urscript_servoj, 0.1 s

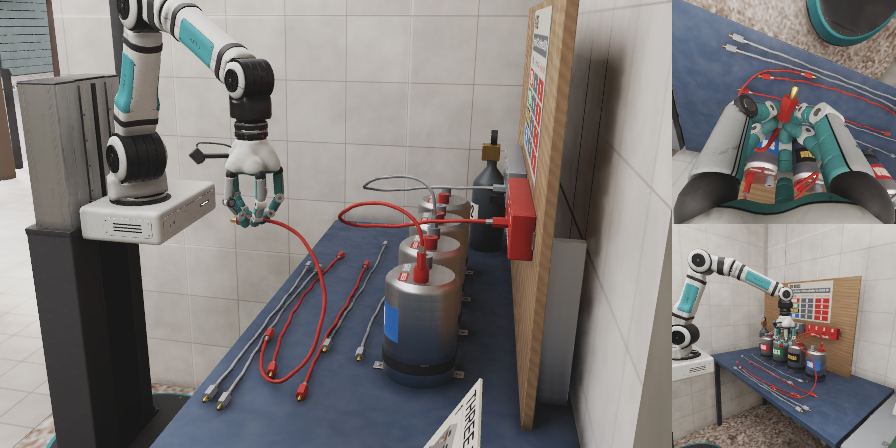R joints 36 11 102 -1 66 -91, 461 -293 290, 0 -1 -100, 57 82 -1, 11, tips 0 -19 147, 14 3 144, 3 7 140, -6 12 144, -12 -7 144. Torso joints 605. Base. Camera 867 -1380 635, -21 93 -29, 97 23 0
servoj([0.6281, 0.2000, 1.7871, -0.0096, 1.1458, -1.5828])
rq_move(237)
set_thumb([0.000, -0.019, 0.147])
set_index([0.014, 0.003, 0.144])
set_middle([0.003, 0.007, 0.140])
set_ring([-0.006, 0.012, 0.144])
set_little([-0.012, -0.007, 0.144])
set_torso([0.605])
set_base([0.000, 0.000, 0.0000])

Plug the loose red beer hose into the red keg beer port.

servoj([0.5573, 0.0935, 1.8791, -0.0009, 1.1566, -1.3235])
rq_move(255)
set_thumb([0.000, -0.001, 0.137])
set_index([-0.006, 0.002, 0.131])
set_middle([-0.003, -0.004, 0.133])
set_ring([0.003, -0.004, 0.132])
set_little([0.004, 0.002, 0.132])
set_base([0.000, 0.000, 0.0001])
